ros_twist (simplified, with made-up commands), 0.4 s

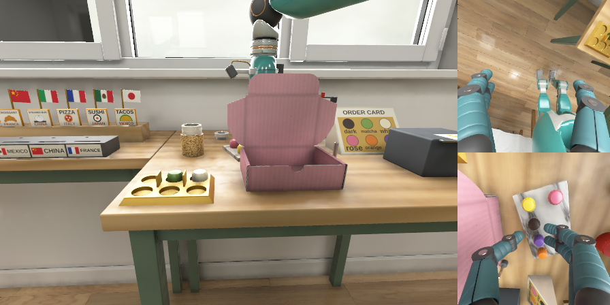R 615 -306 80, 0 0 -100, 97 -25 0, 32, tips 0 -25 145, 12 24 146, -12 24 146. L 431 211 243, 0 0 -100, 0 -100 0, 126, tips 0 75 145, 12 -74 147, -12 -74 147. Base. Head -23 18. Camera 178 -37 168, 88 -37 -30, -39 -92 0

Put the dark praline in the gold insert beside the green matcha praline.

right_twist: {linear: {x: -0.001, y: -0.003, z: -0.008}, angular: {x: 0.00, y: 0.00, z: 0.00}}
right_gripper: {position: 0.033}
right_thumb: {thumb_x: 0.000, thumb_y: 0.000, thumb_z: 0.000}
right_index: {index_x: 0.000, index_y: 0.000, index_z: 0.000}
right_middle: {middle_x: 0.000, middle_y: 0.000, middle_z: 0.000}
left_twist: {linear: {x: 0.000, y: 0.000, z: 0.000}, angular: {x: 0.00, y: 0.00, z: 0.00}}
left_gripper: {position: 0.126}
left_thumb: {thumb_x: 0.000, thumb_y: 0.000, thumb_z: 0.000}
left_index: {index_x: 0.000, index_y: 0.000, index_z: 0.000}
left_middle: {middle_x: 0.000, middle_y: 0.000, middle_z: 0.000}
cmd_vel: {linear: {x: 0.000, y: 0.000}, angular: {z: 0.000}}
head: {pan: 0.00, tilt: 0.00}
